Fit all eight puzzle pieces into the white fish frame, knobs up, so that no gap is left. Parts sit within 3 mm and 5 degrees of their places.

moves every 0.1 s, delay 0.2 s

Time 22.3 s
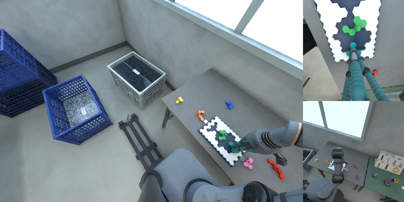C561 R623667270500600500529500596012e604545241

R500503500
hold
hold
R500500500500500500510
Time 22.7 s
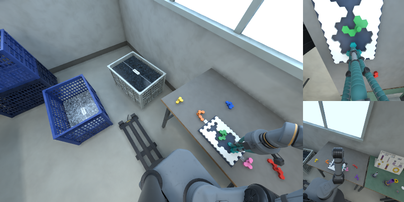C561 R623669270500600501529499596012e605546242

R500500500500500500507
hold
hold
hold
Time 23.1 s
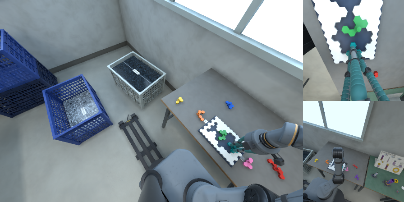C561 R623669270500600501529499596019e605546242

hold
R500492500
R502483499500500500513
R510480495500502500500
R519483489500504500500
R532487483500507500500
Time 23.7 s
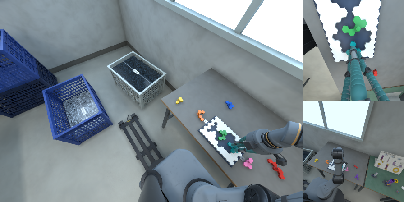C561 R623666270500600501529499596019e603545239

R542491478500509500500
R547495475500511500500
R549498474500511500500
R548500474499511500500
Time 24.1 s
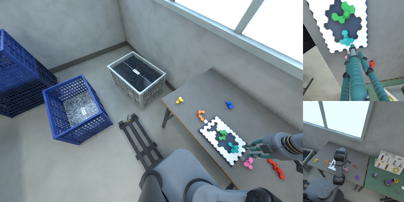C561 R638659262500600501540499592032e609545231

R548501474499511499500
R546503476500510499500
R543506477500509499500
R533509482500507499500
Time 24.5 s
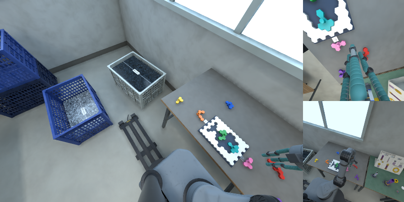C561 R656659252499600500552500585032e618548228

R524511488500505498500
R513509494500503498500
R505507498
R501504500
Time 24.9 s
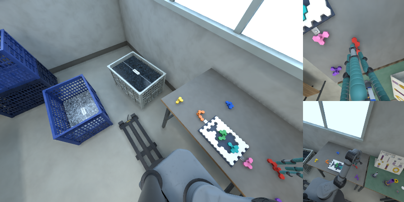C561 R671663245500600501561500579032e628553225

hold
hold
R500508500
R501516499500500500490
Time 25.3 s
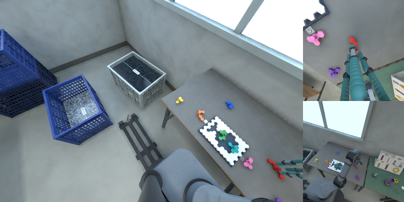C561 R673665244501600501562499578032e629554225

R501516499
R500511500
R499505500
hold
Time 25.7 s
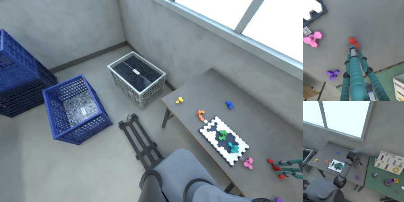C561 R673669244501600501562499578028e631557226

hold
R500500500500500500478
hold
hold
hold
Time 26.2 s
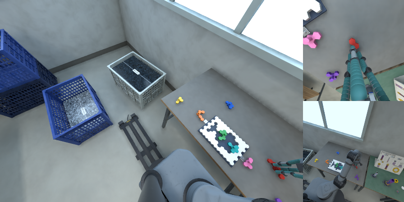C561 R673671244501600501562499578022e632557226

hold
hold
hold
hold
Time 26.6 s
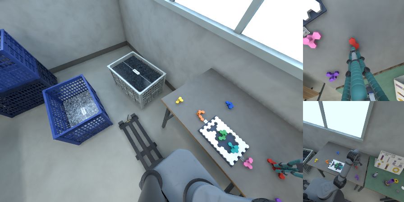C561 R673671244501600501562499578012e632557226

hold
hold
R500491500
R500481501
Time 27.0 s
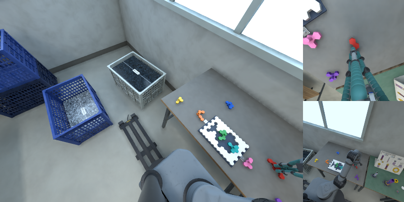C561 R673671244501600501562499578012e632557226

R495476504500502500500
R489477509500506500500
R478481518499511500500
R468486526499515501500
